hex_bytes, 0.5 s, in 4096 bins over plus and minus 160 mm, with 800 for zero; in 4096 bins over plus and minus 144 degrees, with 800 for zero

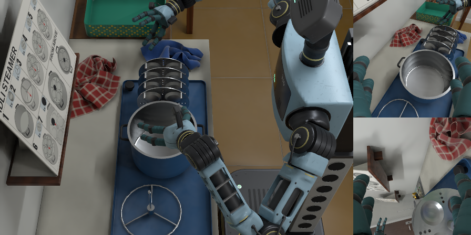R -116 1313 1294, -70 19 -69, 21 98 5, 112, tips 19 -66 131, 19 66 131, -19 66 131, -19 -66 131. L -29 1131 772, -42 53 74, 89 7 46, 112, tips 19 66 131, 19 -66 131, -19 -66 131, -19 66 131. Base. Camera 1503, 0 82 57, 100 0 0

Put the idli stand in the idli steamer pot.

7A08AE7627E17D67B3000800800800800800800800800800800800800803803802800800800000800800800800800800800800800800800800800800800
